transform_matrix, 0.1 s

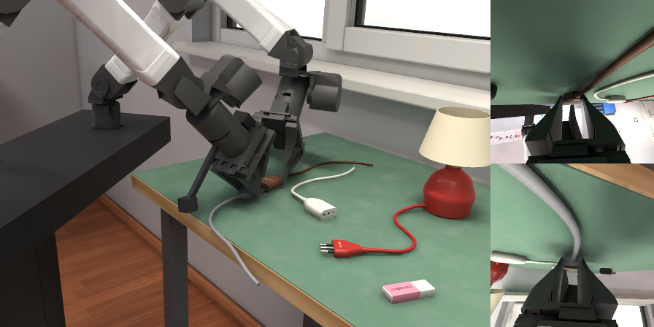R 442 79 15, 35 64 -68, -88 47 -1, 34. L 475 149 15, -10 -75 -65, 99 -13 -1, 37. Camera 608 -708 353, -20 92 -34, 97 22 3
right matrix: -0.317 -0.882 0.348 0.442 -0.605 0.471 0.642 0.079 -0.730 -0.007 -0.683 0.015; gripper: 0.034
left matrix: 0.082 0.991 -0.103 0.475 0.647 -0.131 -0.751 0.149 -0.758 -0.005 -0.653 0.015; gripper: 0.037

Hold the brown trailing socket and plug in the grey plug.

right matrix: -0.317 -0.882 0.348 0.444 -0.605 0.471 0.642 0.081 -0.730 -0.007 -0.683 0.017; gripper: 0.024
left matrix: 0.083 0.991 -0.104 0.476 0.647 -0.133 -0.751 0.149 -0.758 -0.005 -0.653 0.015; gripper: 0.027
